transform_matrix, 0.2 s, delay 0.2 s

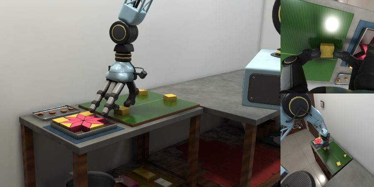R 645 -170 814, 1 4 -100, 23 97 4, 34, tips 0 -31 158, 30 122 159, 0 27 160, -30 123 159. Camera 99 906 1174, 39 -89 -24, -91 -41 2
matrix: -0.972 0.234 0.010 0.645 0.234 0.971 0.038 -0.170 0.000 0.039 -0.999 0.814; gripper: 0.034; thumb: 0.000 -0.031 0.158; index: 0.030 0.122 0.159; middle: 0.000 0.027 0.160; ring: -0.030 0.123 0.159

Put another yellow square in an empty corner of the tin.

matrix: -0.972 0.234 0.010 0.645 0.234 0.971 0.038 -0.169 -0.001 0.039 -0.999 0.841; gripper: 0.019; thumb: 0.000 -0.025 0.156; index: 0.030 0.110 0.169; middle: 0.000 0.019 0.157; ring: -0.030 0.111 0.168
